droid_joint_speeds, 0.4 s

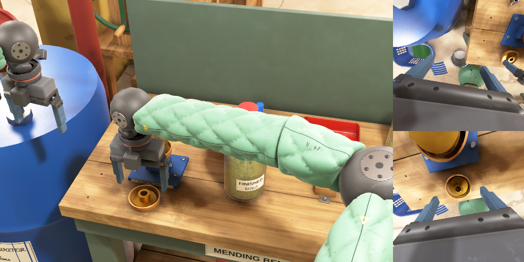R joints 109 10 -101 93 -72 81 -106, 714 186 890, 0 0 -100, 11 -99 0, 98. L joints 122 65 -106 105 106 -99 39, 714 436 999, 0 0 -100, 0 -100 0, 110. Torso joints 449. Camera 34 -240 1687, 71 30 -64, 36 -93 -3

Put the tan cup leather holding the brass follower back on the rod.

[-0.11, -0.02, -0.07, 0.03, -0.12, -0.09, 0.04, 0.11, 0.00, 0.00, 0.00, 0.00, 0.00, 0.00, 0.00, 0.00, 0.001]
